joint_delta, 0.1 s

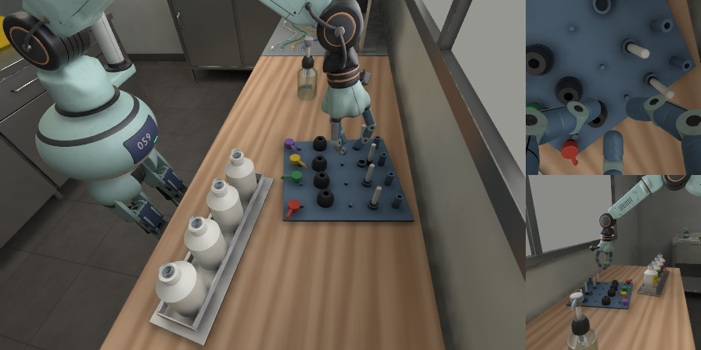R joints 1 54 65 -5 46 58, 691 -28 154, 20 -7 -98, 54 -82 17, 26, tips 0 -21 147, 18 10 147, -18 10 146. Torso joints 319. Base. Camera 642 -504 556, -23 64 -73, 97 23 -10

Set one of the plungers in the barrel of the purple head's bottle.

R487585360487538515499t500500500i500500500m500500500
